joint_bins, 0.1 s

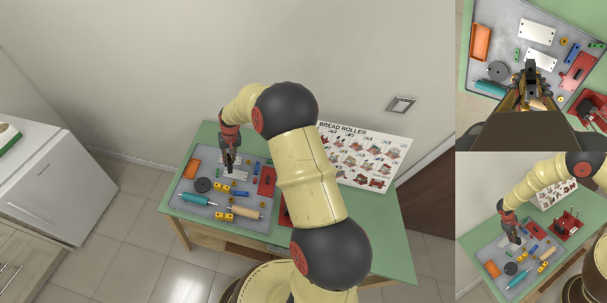R joints -13 25 28 85 0 42 7, 628 144 171, 0 0 -100, 10 -100 0, 21. Torso joints 349. Base. Camera 55 189 974, 61 -4 -79, -6 -100 0

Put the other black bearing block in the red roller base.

134 120 129 136 127 127 125 1 128 128 128 128
